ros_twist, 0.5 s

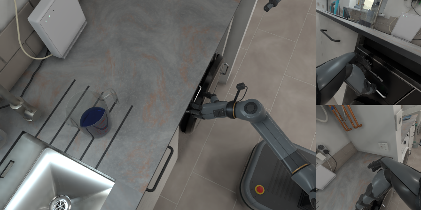R 500 -193 1164, 69 49 -54, 44 -87 -23, 96, tips 17 -13 122, 29 106 124, 6 107 125, -18 107 121. L 580 22 794, 69 -45 -57, -56 -83 -2, 45, tips 17 -15 124, 26 -76 125, 6 -78 125, -15 -78 121. Camera 465 481 1799, 22 -33 -92, -89 -45 -5

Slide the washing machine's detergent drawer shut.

right_twist: {linear: {x: 0.000, y: 0.000, z: 0.000}, angular: {x: 0.00, y: 0.00, z: 0.00}}
right_gripper: {position: 0.096}
right_thumb: {thumb_x: 0.000, thumb_y: 0.000, thumb_z: 0.000}
right_index: {index_x: 0.000, index_y: 0.000, index_z: 0.000}
right_middle: {middle_x: 0.000, middle_y: 0.000, middle_z: 0.000}
right_ring: {ring_x: 0.000, ring_y: 0.000, ring_z: 0.000}
left_twist: {linear: {x: 0.011, y: 0.000, z: 0.001}, angular: {x: 0.00, y: 0.00, z: 0.00}}
left_gripper: {position: 0.050}
left_thumb: {thumb_x: 0.000, thumb_y: 0.000, thumb_z: 0.000}
left_index: {index_x: 0.000, index_y: -0.004, index_z: -0.001}
left_middle: {middle_x: 0.000, middle_y: 0.000, middle_z: 0.000}
left_ring: {ring_x: 0.000, ring_y: 0.000, ring_z: 0.000}
